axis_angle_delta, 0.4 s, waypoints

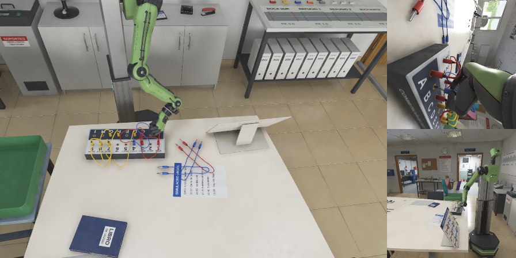R -27 -472 106, -82 18 -55, -18 -98 -5, 2, tips 17 33 107, 19 56 110, 7 45 66, -10 42 58. Base. Camera -199 -1463 1358, 26 58 -77, 94 -32 8

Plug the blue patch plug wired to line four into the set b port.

position: 0.1 0.0 -0.4; rotation: -0.39 0.92 0.05 0.1; gripper: 0.0; thumb: 0.1 0.5 -0.2; index: 0.1 -0.7 -0.4; middle: 0.0 0.0 -0.1; ring: 0.0 0.0 0.0
base: 0.0 0.0 0.1
